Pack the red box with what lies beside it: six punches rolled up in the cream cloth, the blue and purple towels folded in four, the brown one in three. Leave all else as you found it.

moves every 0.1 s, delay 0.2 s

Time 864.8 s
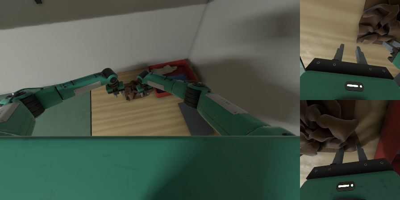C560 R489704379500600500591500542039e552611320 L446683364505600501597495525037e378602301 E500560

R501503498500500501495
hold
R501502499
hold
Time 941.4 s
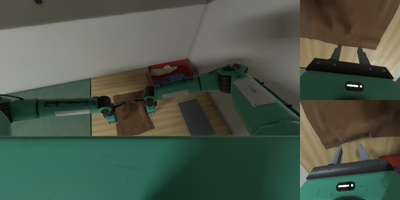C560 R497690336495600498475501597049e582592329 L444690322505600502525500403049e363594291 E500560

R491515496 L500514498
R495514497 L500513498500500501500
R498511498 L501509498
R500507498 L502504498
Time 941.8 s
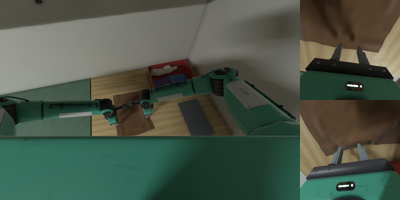C560 R492696335496600499475500597046e577597328 L444697322504600501525500403046e365597291 E500560

L501501499
hold
hold
R501499500
hold
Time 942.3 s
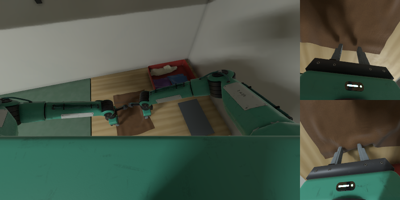C560 R492699334496600499475500597046e575599327 L444699322503600501525500403046e366599291 E500560

R501499500
hold
R501499500
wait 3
R502503499 L501502499
R503507499 L501505499
R503509499 L501506499e504501504
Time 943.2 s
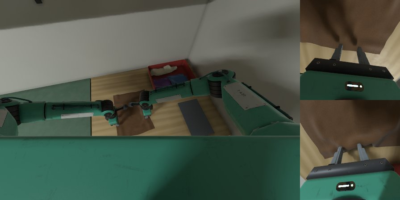C560 R492699335496600499475500597046e575599327 L444699322503600501525500403046e366599291 E500560

R503508499 L500505499
L500503500
R502501499
hold
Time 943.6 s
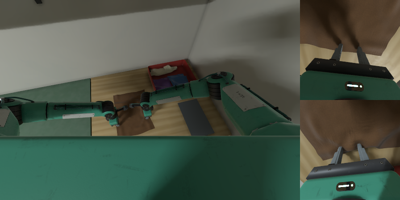C560 R492703335496600499475500597046e575601326 L444702322503600501525500403046e367599292 E500560

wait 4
R500499499
hold
hold
hold
R501500499
R501501499 L501501499
R501502499 L501502499
R501502499 L501502499
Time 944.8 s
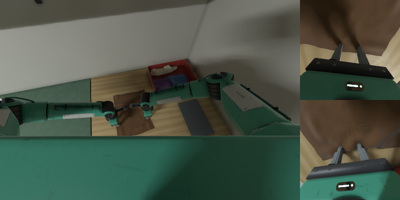C560 R493703335496600499475500597046e575601326 L444702322503600501525500403046e367599292 E500560

R501502499 L501502499
R501502499 L501502499
R501503499500500499493 L501503499500500500493
L501502499
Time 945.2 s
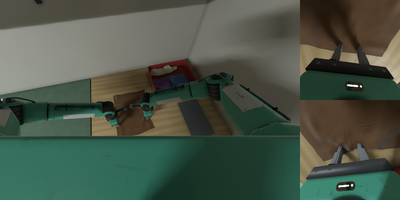C560 R493704335496600499475500597046e575602326 L444703322503600501525500403046e368600292 E500560

R501502499
hold
R501502499500500500493 L501502499500500500494
hold
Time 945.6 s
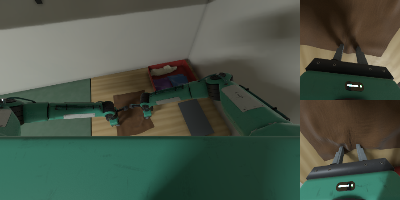C560 R492704335497600499475500597039e574602326 L444703322503600501525500403039e368600293 E500560

hold
hold
R501502498500500500493 L500501499500500500493
hold
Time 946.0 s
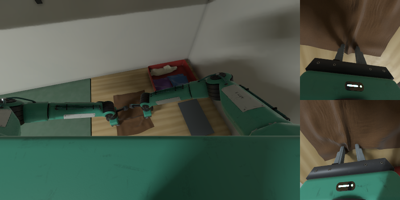C560 R492704335497600500475500597032e574602326 L444703322503600501525500403033e368600293 E500560

L500502499
hold
R501502499499500500494 L500502499500500500493
hold
hold
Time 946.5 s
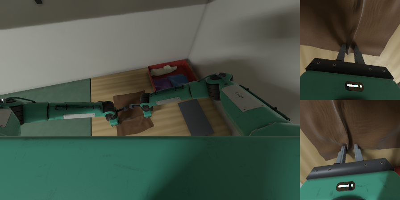C560 R492704335497600500475499597026e574602326 L444703322503600501525500403026e368600293 E500560

hold
R501503499500500500492 L501502499500500500493
hold
R501502498
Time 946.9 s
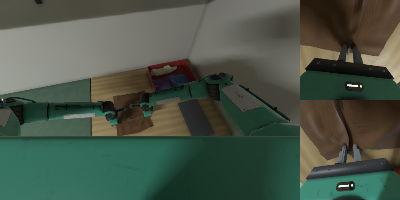C560 R492704335497600499475500597020e574602326 L444703322503600501525500403019e368600293 E500560

hold
R501502499500500500495 L500502499500500500495
hold
hold
hold
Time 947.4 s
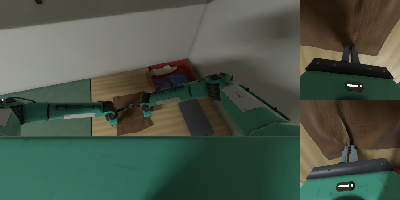C560 R492704335497600499475500597007e574602326 L444703322503600501524500403006e368600293 E500560

R501503499500500500495 L501502499500499500495
hold
R502502499 L501502498500500500500
hold
hold
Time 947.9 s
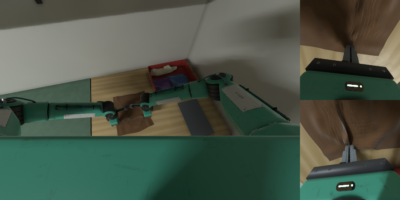C560 R492704335497600499475500597003e574602326 L444703322503600501525500403002e368600293 E500560

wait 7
R501501499 L501501498
L501500498
R501499499 L501499499
R501498499 L500498499
R501497499 L501496499
R501496499 L501495499
R501496499
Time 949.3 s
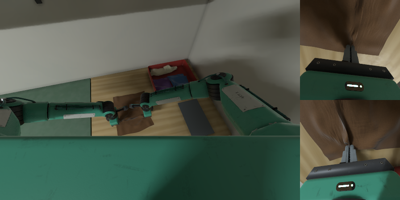C560 R493704335497600499475500597003e574602326 L444703322503600501525500403002e368600292 E500560

hold
hold
hold
R501493500 L501493500
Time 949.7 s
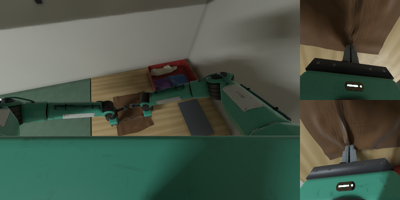C560 R493702335497600499475500597003e575601326 L444702322503600501525500403002e367599292 E500560

R501487501 L500486500
R501481502 L500481501
R500479502500500499500 L500478502500500499500
R500476504 L500476505
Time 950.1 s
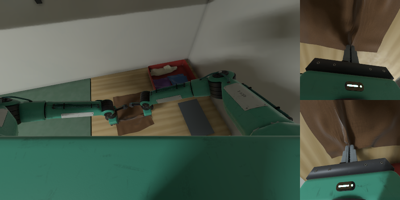C560 R493699335497600499475500597003e576600327 L444698322503600501525500403002e366598292 E500560

R500474505 L499474505
R500471507e502482508 L499471507501500500500
R499470508500500499500 L499470509
R499469510 L499468511500500499500
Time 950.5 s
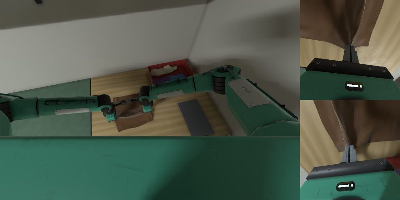C560 R492689337498600499476500597003e577594329 L443688324504600501525500403002e363593292 E500560

R499468512 L499468512e495482504
R500466514500500499500 L499467514500500499500e496482505
R500466516 L498467515e496483504
R499467517 L498466517500500499500
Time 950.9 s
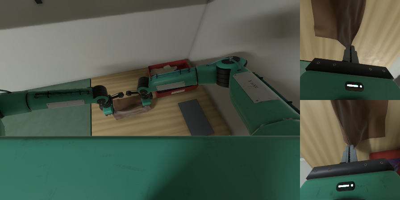C560 R492676342499600500476500597003e578587332 L442675329506600501525500403002e361587292 E500560

R499466518 L499466518
R500467519501500499500 L499467520501500499500
R500468520 L499468521
R500469521500499499500 L499469521
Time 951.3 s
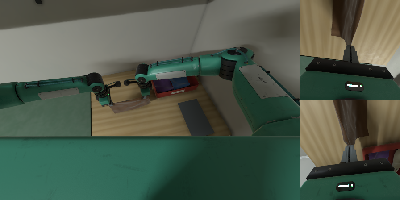C560 R491661350500600500476500597003e578578334 L441661337507600501525500403002e359580293 E500560

R500470522500499499500e493481505 L500470521500500499500
R500472522 L501471522
R501473522501500499500 L501473523
R502475522 L502475522501500499500e506489511
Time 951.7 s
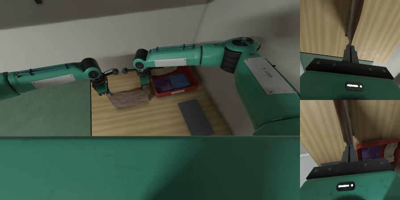C560 R490648360501600500475500597003e577570336 L440648347508600502525500403002e359575295 E500560

R503477522 L502476522
R503480520500500499500 L502479521
R504481520 L503482521
R505485519 L504485519
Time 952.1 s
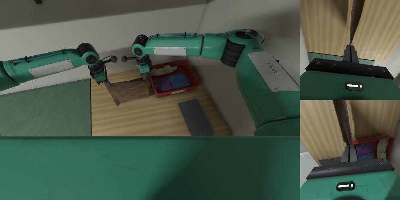C560 R491640369502600500475500597003e576565337 L441639355509600502525500403002e361570299 E500560

R505488518 L505487517500499499500
R506490515 L506489515
R506492512501500499500 L505492513501500500500
R504495506 L503496507
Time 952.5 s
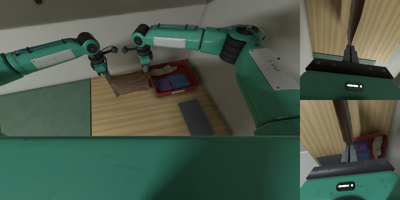C560 R492633378503600500475501597003e574562337 L442632365510599502525499403002e364569303 E500560

hold
hold
hold
hold
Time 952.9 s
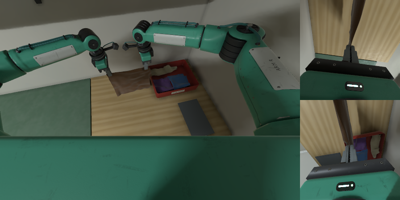C560 R493631381504600501475500597003e573561337 L443630368510599503525500403002e366568306 E500560

hold
R502500499
hold
hold
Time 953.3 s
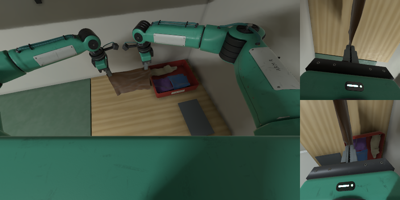C560 R493631381504600501475500597003e573561338 L443631368510599503525500403002e366568306 E500560

hold
L501498498500500500500
hold
L501499499
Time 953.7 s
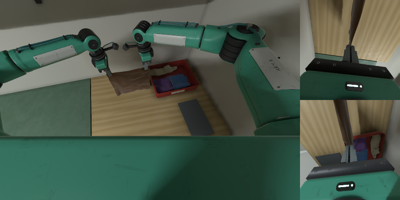C560 R493632381504600501475500597003e573561338 L443631368510599503525500403002e366568306 E500560

R502499499
R503499499 L500499499
R503499499 L499499498
R504499499 L498499498
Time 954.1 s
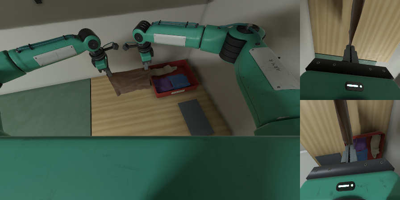C560 R493632381504600501475500597003e573561338 L443631368510599503525500403002e366568306 E500560

R501499499 L501499499
hold
hold
L501498499
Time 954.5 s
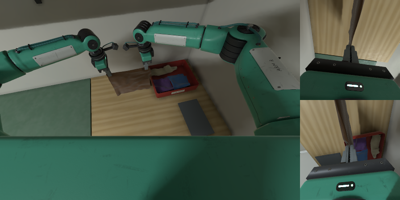C560 R493632381504600501475500597003e574561338 L443631368510599503525500403002e366568305 E500560

hold
hold
hold
hold
hold
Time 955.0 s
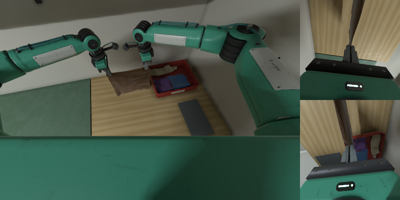C560 R494632381504600501475500597003e573561338 L443630368510599503525500403002e366568305 E500560

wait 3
R506498500 L506498500500500500500
R511498501499500500500 L510498501499500500500
R515497503 L514497502
R516498503499500499500 L516497503499500499500
R517497503 L517497504
R517496503499500498500 L516497504499500499500
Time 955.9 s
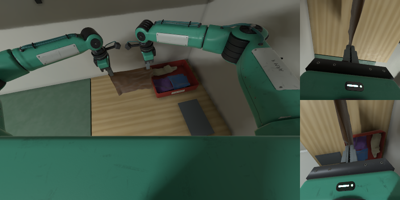C560 R497631382504600500475501597003e576561337 L446630368511599502525499403002e368569308 E500560

R519496504498500498500 L518496504
R520496505 L520496505499500499500
R522496505499499499500 L522496505
R523496505499499499500 L522496505498500499500
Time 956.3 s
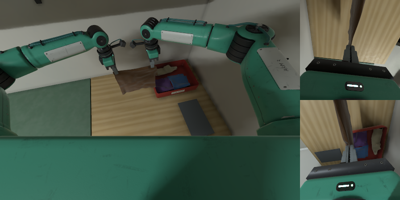C560 R504630384506600498475503597003e580560337 L453629371512599500525497403002e373569312 E500560

R523496505498500499500e507498499 L522496505
R523496505498500499500e507496499 L523496505498500499500
R524496506498500498500 L524496506
R525496506 L525496506499500499500e522499514
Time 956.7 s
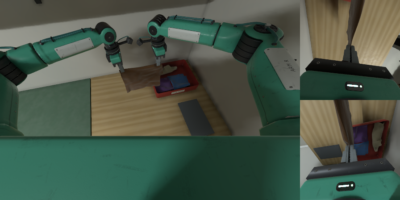C560 R513629387507600496475506597003e584559336 L462628373514599497525494403002e380570318 E500560

R526496506499500498500 L525496506498500499500e523497514
R526497506498500498500 L525496506
R526497507 L525497507498499499500
R525497507498500499500 L526497507
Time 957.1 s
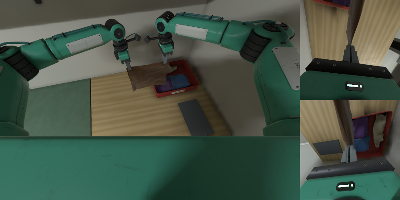C560 R523628390510599494475508596003e589558334 L472627376515599495525491404002e389570323 E500560

R525498506498500498500 L526498506498500499500
R526498506498499498500 L525498506499500499500
R526498506498499498500 L525498507499500498500
R524499506e503497499 L524499507498500498500
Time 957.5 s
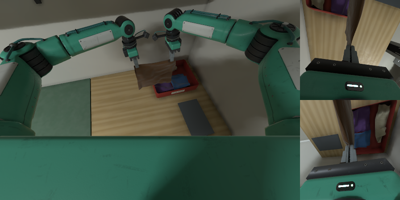C560 R533627393512599490475512596003e593558333 L483626380516598492525488404002e399570328 E500560

R524500506499500498500 L524500506
R524500506499500498500 L524500505499500499500
R523501505498500499500 L523500505499500499500
R523501505498500499500 L522501506498500499500
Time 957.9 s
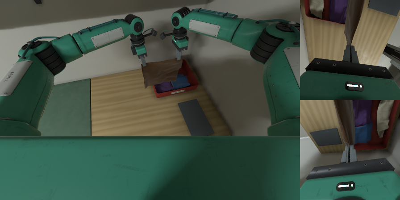C560 R543627396513598489475515596003e596557332 L492626383518598489525485404002e409571332 E500560

R521502505498500498500 L521502505498500499500
R521502505 L520502505499500499500e525500504
R519503505499500498500 L519503505499500499500e526499504
R519503504 L518503504499500499500
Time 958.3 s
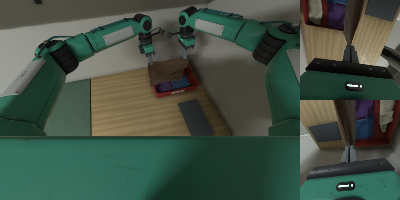C560 R554628399515598485475518595003e598558331 L503627386519597487525482405002e419572334 E500560

R517503504499500499500 L518503503499500499500
R516503503499500499500 L516503503499500499500
R515503503499499499500 L514504503499500499500
R514504502499499499500 L513504503499499499500
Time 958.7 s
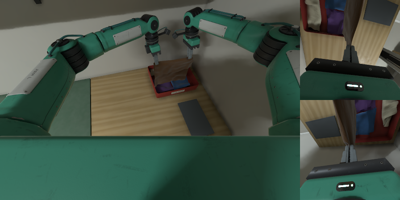C560 R562630402517597484476520595003e599559331 L511629388521597485524480405002e429572335 E500560

R512504502499500499500 L512503502
R510503501499500498500 L509503501499500499500
R505501500 L505502500
L501500499500500500500
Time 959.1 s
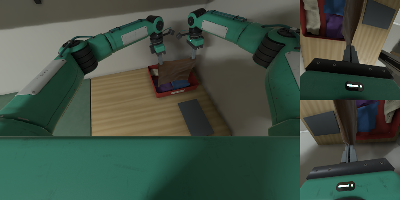C560 R568632404518597482475522594003e599560331 L518631390522596483525478406002e437573335 E500560

R499499499500500500500
hold
hold
hold
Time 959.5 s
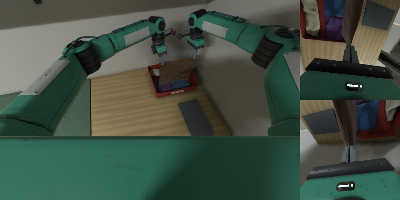C560 R570633404519596482475523594003e599560331 L519631391522596483524478406002e439573335 E500560

hold
R498498498 L498499499
R497497498 L496499499
hold
hold
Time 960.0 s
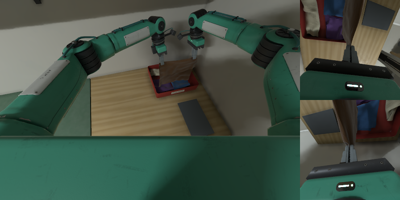C560 R570633404519596482475523594003e599561331 L519631391522596483524478406002e439573335 E500560

hold
hold
hold
hold
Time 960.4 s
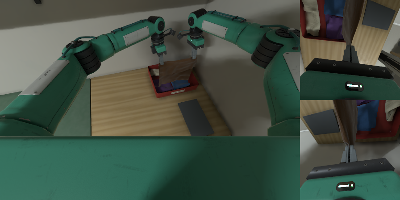C560 R569632404519596482475523594003e599560331 L519631391522596483524478406002e438574335 E500560

hold
hold
hold
R500502497501500500500 L499502497501500500500
R500505496502500500500e500501500 L499505496
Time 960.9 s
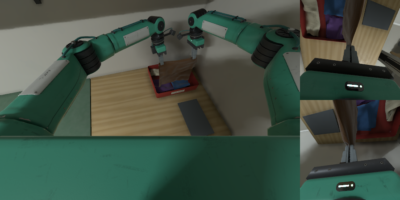C560 R569632404519597482475523594003e599560331 L519631391522596483524478406002e438574335 E500560

R500507496502500500500 L499507495502500500500
R499507497503500501500 L499507496503500501500
R499508497503500501500 L499508498503500501500
R500508498503500501500 L499508498503500501500
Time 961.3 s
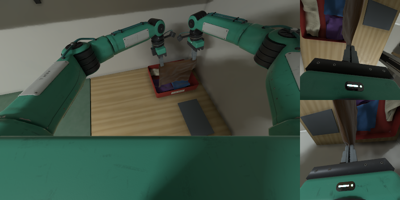C560 R569635403518597484475520595003e600560330 L519634390522597485524480405002e437575335 E500560

R499509499503500501500 L499509499503500501500
R498510500503500501500 L497510501504500501500
R498510502504500500500 L497510502504500500500e501503499
R498510503504500500500 L497510503504500501500e503501499
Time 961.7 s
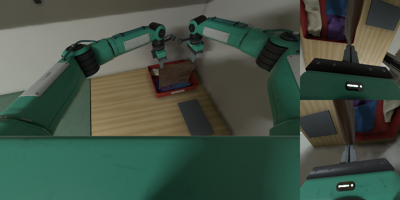C560 R569639403517598489475515596003e603562329 L519638390520597490525485404002e436576335 E500560

R498510504504500501500 L497510504504500501500
R498510505504500501500 L497510504504500501500
R498509506505500501500 L497510506504500501500
R497510507505500501500 L496510507504500501500
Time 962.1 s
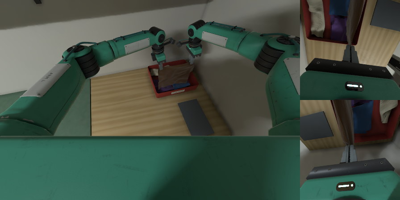C560 R569644405516599493475511596003e603565329 L518643392519598495525490404002e436577335 E500560

R497510508505500501500 L496510508505500501500
R496510508505500501500 L496510508505500501500
R496509509505500501500 L496510508505500501500
R497510509505500501500 L496510509505500501500
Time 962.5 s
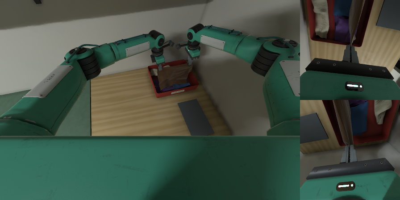C560 R568649409514599500475503597003e602567329 L517648396517598502525497403002e437579334 E500560

R497509509505500501500 L496510509505500501500
R497509509505500500500 L496509509505500502500
R497509509505500500500 L496509509505500502500
R496510509505500501500 L496509509505500501500
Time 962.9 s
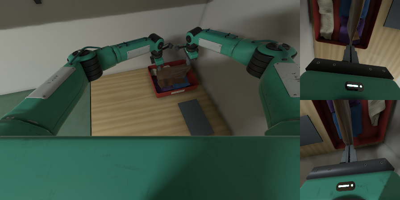C560 R567654413512599507475496597003e600571329 L516653400516598508525504403002e439581333 E500560

R496509509505500501500e489506502 L496509509505500501500
R497508509506500501500e490506503 L496509509505500501500
R497508509506500501500e491508501 L496509508505500501500
R497509509505500501500e488510502 L496509508505500501500
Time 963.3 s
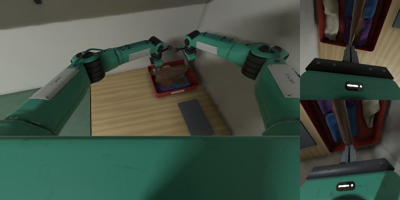C560 R565659418511598514475489596003e598573329 L515657405514598515525511404002e441583333 E500560

R497509508504500501500 L496509508505500501500
R497509508505500501500 L495509508505500501500
R497509508505500501500 L496509507505500501500
R497508507505500501500 L496509507505500502500
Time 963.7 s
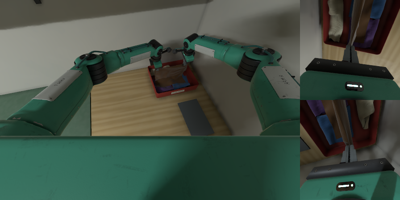C560 R564663422509598520476482595003e595576330 L514662409512597521524518405002e443584332 E500560

R497508506504500501500 L496508507504500501500
R498508506504500500500 L497508506504500501500
R498508506504500500500 L497508505504499501500
R498508505504500501500 L497508504504500501500
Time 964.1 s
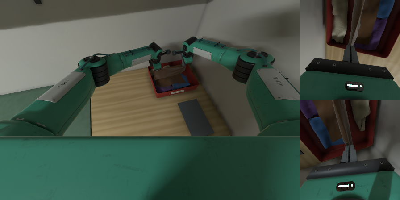C560 R563667426507596526476476594003e592579330 L513666413511596527524524406002e445586331 E500560

R497508504504500501500 L496507504504500501500
R498507504504500500500 L497507504504500501500
R498506503504500500500 L497506504503500501500
R499506503503500501500 L498506502503500501500
